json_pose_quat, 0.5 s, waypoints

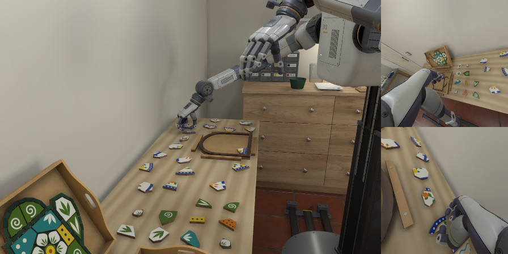R 644 -320 815, -1 0 -100, 94 35 -1, 16, tips 17 25 107, 17 69 108, 6 43 74, -10 40 66, -21 39 60. L 459 337 1203, 0 0 -100, -92 -39 0, 96, tips 15 12 123, 21 -106 124, 4 -106 125, -13 -107 122, -28 -104 102. Base. Camera 668 1122 1338, -3 -94 -33, -100 4 -3
{"right": {"position": [0.644, -0.320, 0.815], "rotation": [0.002, -0.571, -0.821, 0.004], "gripper": 0.016, "thumb": [0.017, 0.025, 0.107], "index": [0.017, 0.069, 0.108], "middle": [0.006, 0.043, 0.074], "ring": [-0.010, 0.040, 0.066], "little": [-0.021, 0.039, 0.060]}, "left": {"position": [0.459, 0.337, 1.203], "rotation": [0.001, -0.833, 0.553, 0.000], "gripper": 0.096, "thumb": [0.015, 0.012, 0.123], "index": [0.021, -0.106, 0.124], "middle": [0.004, -0.106, 0.125], "ring": [-0.013, -0.107, 0.122], "little": [-0.028, -0.104, 0.102]}, "base": [0.000, 0.000, 0.000]}

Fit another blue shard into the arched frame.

{"right": {"position": [0.642, -0.320, 0.815], "rotation": [0.003, -0.845, -0.534, 0.002], "middle": [0.006, 0.043, 0.073], "little": [-0.021, 0.039, 0.059]}}
